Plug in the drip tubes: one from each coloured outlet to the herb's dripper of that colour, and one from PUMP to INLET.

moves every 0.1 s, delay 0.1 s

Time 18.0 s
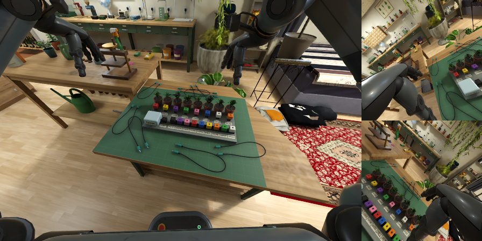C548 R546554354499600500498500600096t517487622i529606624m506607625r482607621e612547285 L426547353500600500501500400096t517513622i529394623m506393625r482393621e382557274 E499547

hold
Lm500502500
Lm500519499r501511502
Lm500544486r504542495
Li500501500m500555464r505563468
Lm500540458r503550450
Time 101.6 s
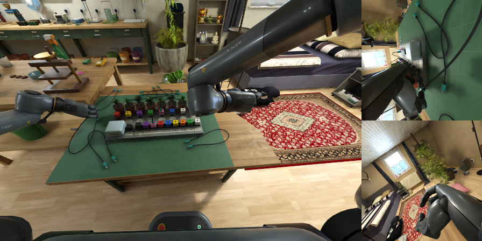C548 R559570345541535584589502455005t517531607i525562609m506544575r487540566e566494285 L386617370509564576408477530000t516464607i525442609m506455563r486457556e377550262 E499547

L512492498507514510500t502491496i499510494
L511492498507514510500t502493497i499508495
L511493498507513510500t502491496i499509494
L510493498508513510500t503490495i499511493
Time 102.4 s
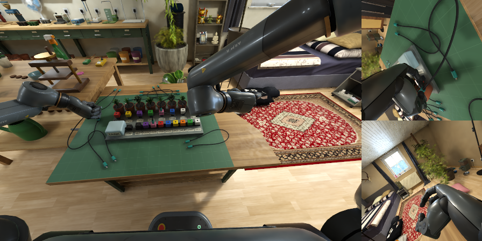C548 R559570345541535584589502455005t517531607i525562609m506544575r487540566e565494285 L395610368524550583438442553000t517464607i525442609m506455563r486457556e376545259 E499547

L508493499508513511500
L508493499508513511500t502493497
L508494499508513511500t502492497
L509495499508513511500t502493497
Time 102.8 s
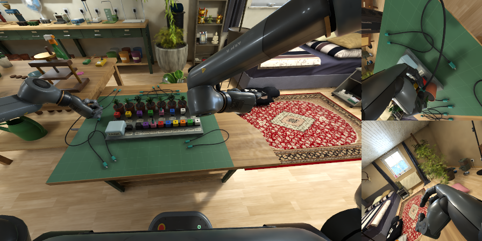C548 R559570345541535584589502455005t517531607i525562609m506544575r487540566e565494285 L399607368533544583459427555000t517464607i525442609m506455563r486457556e376543258 E499547

L508495499508512511500
L507496499508512511500
L507497499508513511500
L507498500508512511500
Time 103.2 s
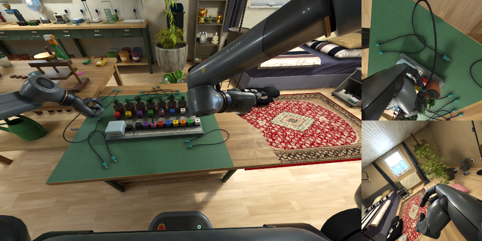C548 R559570345541535584589502455005t517531607i525562609m506544575r487540566e565494285 L403605367542540582483415550000t517464607i525442609m506455563r486457556e376542256 E499547

L507498500508512512500
L506498499508512512500
L506498500508512512500t502492497
L505499500508512512500t502493497
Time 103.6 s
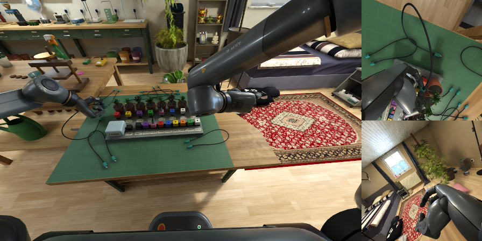C548 R559570345541535584589502455005t517531607i525562609m506544575r487540566e565494285 L406605367550538578507409540000t517464607i525442609m506455563r486457556e376541255 E499547

L505499500508511512500
L505499500508511512500
L505499500508511512500
L504499500509511512500
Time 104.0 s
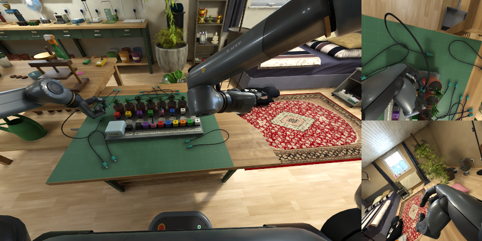C548 R559570345541535584589502455005t517531607i525562609m506544575r487540566e565494285 L408604367556538574530408525000t517464607i525442609m506455563r486457556e376540254 E499547

L503499500509511512500
L503499500508511512500
L504499501509511512500
L504499501509510512500
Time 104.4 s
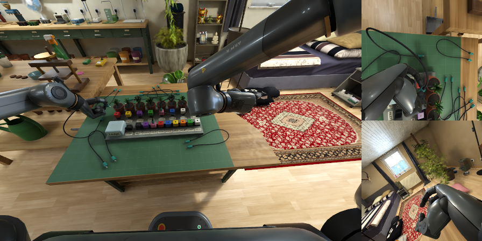C548 R559570345541535584589502455005t517531607i525562609m506544575r487540566e565494285 L410604367562538569549413505000t517464607i525442609m506455563r486457556e376539252 E499547

L502499500509510513500
L501499501510509513500t502491496i499509494
L501500501510509513500t502493497i499508495
L502500501510509513500t502492497i499509495
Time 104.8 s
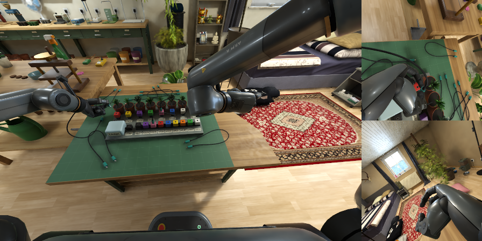C548 R559570345541535584589502455005t517531607i525562609m506544575r487540566e565494285 L411604367564541566564425485000t517464607i525442609m506455563r486457556e375538251 E499547

L501502500511508512500
L500504500511507512500
L500506500511507513500t502493497i499508495
L499506501510507514500t502492496i499510494
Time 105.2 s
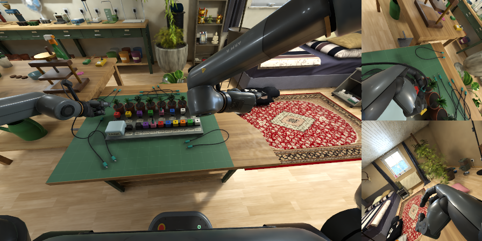C548 R559570345541535584589502455005t517531607i525562609m506544575r487540566e566494285 L411605368563542565574442465000t517464607i525442609m506455563r486457556e375538250 E499547

L498507500509506515500t503490495i499511493
L498507500509505515500t503488494i499512492
L497506500509505516500t503487493i499514490
L496505501508504516500t504485492i499515489
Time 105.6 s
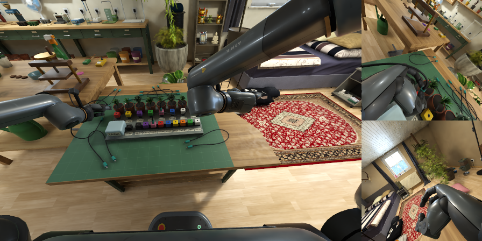C548 R559570345541535584589502455005t517531607i525562609m506544575r487540566e565494285 L410608368560545566580462453000t517464607i525442609m506455563r486457556e375539250 E499547

L497505500506503514500t504484492i499516489
L497504500504503512500
L498502500t504486493i499515490
Lt503491495i499511493
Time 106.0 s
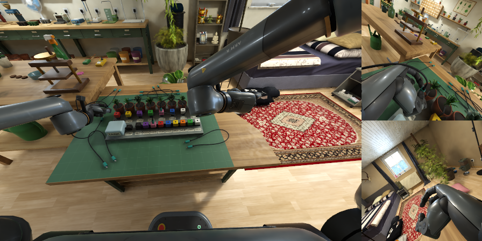C548 R559570345541535584589502455005t517531607i525562609m506544575r487540566e565494285 L408611368554551567583482446000t516464607i525442609m506455563r486457556e375540251 E499547

Lt503494497i500508495
hold
Lt502493497
L500500500500500501500
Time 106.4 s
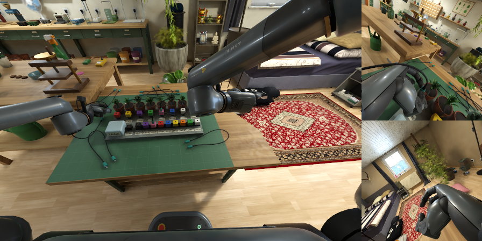C548 R559570345541535584589502455005t517531607i525562609m506544575r487540566e565494285 L408611368554551567583482447000t517465608i525442609m506455563r486457556e375540251 E499547

L501500501e501497503
L509504504499499500500
L516507508498498500500
L513509506
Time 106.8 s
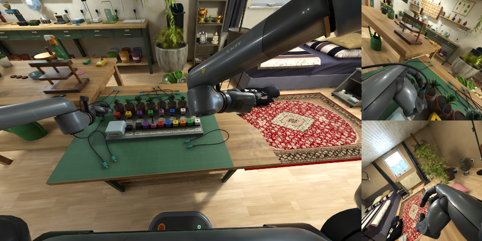C548 R559570345541535584589502455005t517531607i525562609m506544575r487540566e565494285 L412612370553552567583482448000t517465607i525442609m506455563r486457556e376541255 E499547

L505506503
L500506500
L499506499
L500506499
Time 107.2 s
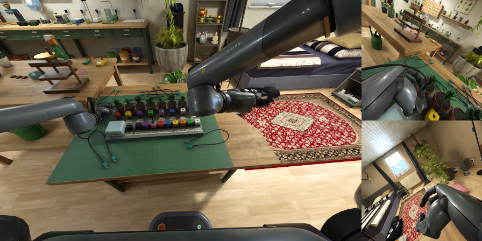C548 R559570345541535584589502455005t517531607i525562609m506544575r487540566e565494285 L413615370553553567584482448000t517465607i525442609m506455563r486457556e376543257 E499547

L501506500
L500506500
L500505500
L500503500
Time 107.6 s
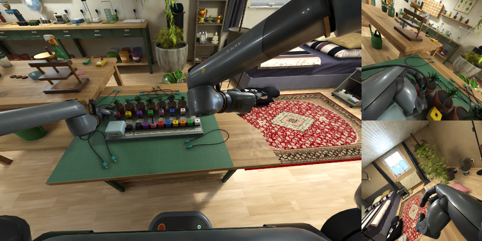C548 R559570345541535584589502455005t517531607i525562609m506544575r487540566e565494285 L413618370553552567584482448000t517465607i525442609m506455563r486457556e376544257 E499547

Lt502492497
Lt502490496i499510494
Lt502489495i499512493
Lt502487494i499513492
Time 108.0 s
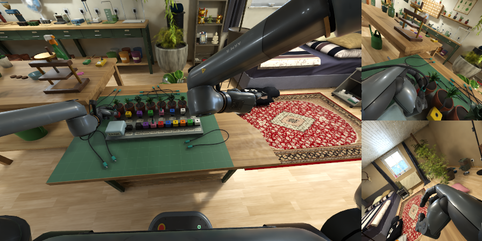C548 R559570345541535584589502455005t517531607i525562609m506544575r487540566e565494286 L413618370553552567584482448000t517465608i525442609m506455563r486457556e376544258 E499547

L500503500t504481490i499518487r500500501
L500506500t505473482i498525479m500501501
L499507499
L499508499t506472482
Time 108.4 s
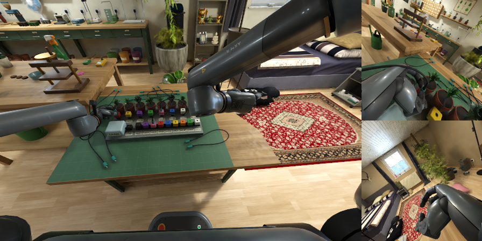C548 R559570345541535584589502455005t517531607i525562609m506544575r487540566e565494286 L413618371553552567584482448000t516464607i525442609m506455564r486457557e376545258 E499547

Lm500500499r500500499
L499506501499500500500i498525479
hold
hold
